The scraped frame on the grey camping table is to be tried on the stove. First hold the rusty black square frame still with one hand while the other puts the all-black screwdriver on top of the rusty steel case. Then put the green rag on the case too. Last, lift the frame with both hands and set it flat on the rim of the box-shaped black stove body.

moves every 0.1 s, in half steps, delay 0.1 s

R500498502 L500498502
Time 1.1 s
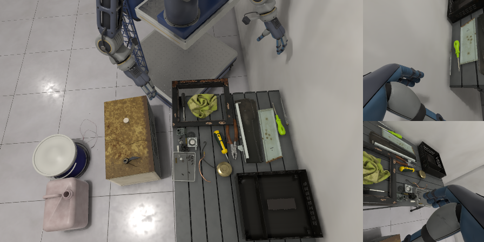C565 R458689376500600500573500432080t513490603i518589604m503590605r489590602e465572420 L583688420500600500427500568081t513510603i518411604m503411605r489410602e551567469

Lm500501500
Li498500500m500516499r500509501
Li496500500m500537488r500536496
Li496500500m501548468r502554473
Li497500500m502537463r502545457
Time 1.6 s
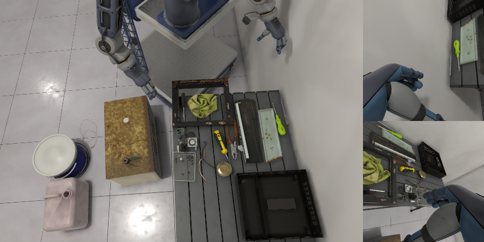C565 R458689376500600500573500432080t513490603i518589604m503590605r489590602e465572420 L584688420500600500427500568069t513510603i514411604m504447594r489445597e551567469

Lm501517472r502522461
hold
Lm500501494
Rt500501500i500499500m500499500r500499500 L498498502t500499500i500501500m500500496r500499496
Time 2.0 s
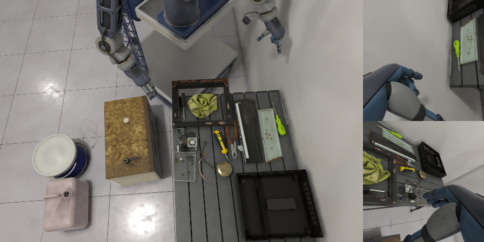C565 R458689376500600500573500432080t513490603i518589604m503590605r489590602e465572420 L584688420500600500427500568060t513511603i513411604m505464565r491467559e551567469

R502504504500496500500t500512501i500488501m500488500r500488500 L490504502498504500500t500488501i500511501
R510512506500492498500t500511501i500486501 L480514501494510500500t500486501i500514501
R518522509500488498500t500514501i500487501m500488500r500489500 L468528498490518500500t500486501i500515501
R525528513502484498500t500512500i500489500m500488500r500489500 L457536490486524501500t500488500i500513500
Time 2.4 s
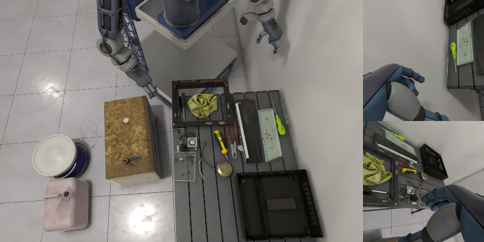C565 R460691376500600500576500435066t513500604i518577605m503579605r489579602e464573419 L581691420500600498430502572043t513499604i513423605m505463563r491466556e553568468

R531536515502480498500t500512500i500489500m500488500r500488500 L451542482482528501500t500495500i500506500r500500499
R537542516502476498500t500511500i500490500m500488500r500488500 L449544472480532501500t501484499i501515499m501500498r500500498
R539544518504474498500t500511500i500488500m500488500r500488500 L447546472482532503500t500497500i500503500m501500500r500500499
R539544518504474496500t500510500i500494500m500495500r500495500 L447546476482532503500t501485498i501514498m500500498r500500499
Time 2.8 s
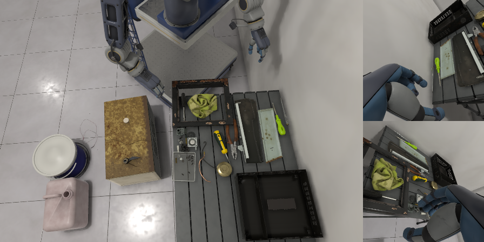C565 R467699379502600502585500448039t513513605i518564606m503565605r490566602e462577413 L570700414498599485448511584024t513487604i514437605m505463562r491466555e561576459

R539546518502474496500t500503500i500494500m500495500r500494500 L443548485480532501500t499503500i499496500m500500501r500500501
R539546518502474498500t500503500m500496500r500496500 L442548493480532501500
R537544518502474498500t500502499i500496499m500498499 L440546501482532501500t499506501i499492501
R539544518502472496500t501510498i500494498m500496499 L438546509482532501500
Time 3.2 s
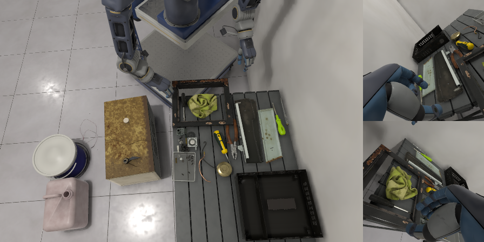C565 R475710383503600505594499466026t513519605i518557606m503558605r490559602e461585406 L558710411492596473469523592024t513486604i513436605m505463562r491466555e567590447

R539546516504472496500t500501500i500501500m500499500e496542464 L435548519482532503500t500501500
R539546516504474498500 L433548529480532503500
R537544516502474498500i500503501 L435548531480532501500
R537542518502474498500 L437548527482532501500
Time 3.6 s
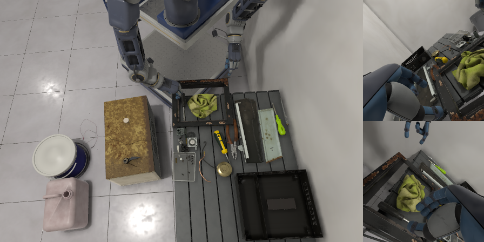C565 R485721387504600508599497488022t513522604i518557605m503557605r490558602e461596396 L542722415482591462494537593026t512487604i513434605m505463563r491466556e570615433

R535540516502478498500 L441546517482530501500
R531534513502482498500 L446542507484528501500
R523526511502484498500 L458536500486524501500
R516520509500488498500 L468526500490518500500
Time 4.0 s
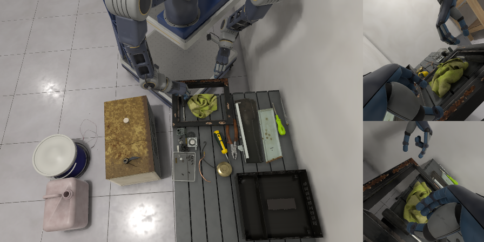C565 R491728390504599510600495501023t512521605i518557605m503557605r490558602e463602391 L531730417474587457510547588026t512488604i513434605m505463563r491466556e567629429

R510512506500492498500 L480516501494510502500
hold
hold
R500498502
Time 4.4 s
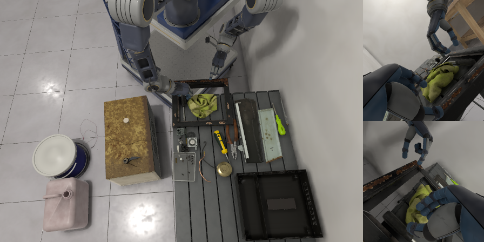C565 R493731391505599511600494506023t512521605i518557605m503557605r490558602e465606388 L527733417470585456515550585026t512488604i513434605m505463563r491466556e565636427

hold
hold
R500496502 L500496502
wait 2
L498500500
L496514498
